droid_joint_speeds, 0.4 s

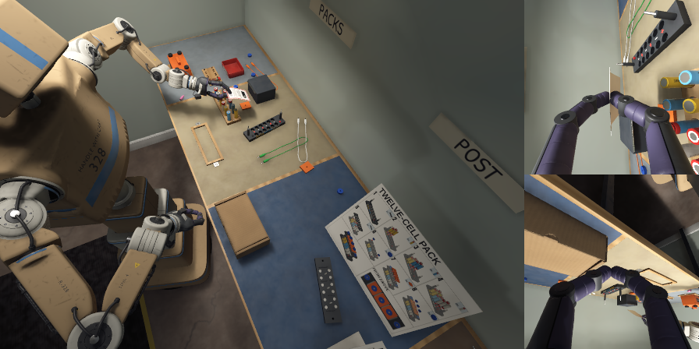R joints 63 57 -81 133 -49 -28 2, 337 -157 985, 34 50 -80, -83 56 0, 0, tips 0 -8 145, 0 6 146. L joints 22 75 -73 104 36 -8 73, 478 414 1012, 95 -21 -23, -25 -6 -97, 0, tips 0 4 145, 0 -7 146. Torso joints 602. Base. Camera 502 -524 1869, 8 50 -86, 99 -11 3

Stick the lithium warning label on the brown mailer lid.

[0.00, 0.00, 0.00, 0.00, 0.00, 0.00, 0.00, 1.00, 0.000, 0.000, 0.000, 0.000, 0.000, 0.000, -0.19, -0.43, -0.06, 0.74, 0.21, -0.58, -0.93, 1.00, 0.000, 0.000, 0.000, 0.000, 0.000, 0.000, 0.000, 0.000, 0.000, 0.000]
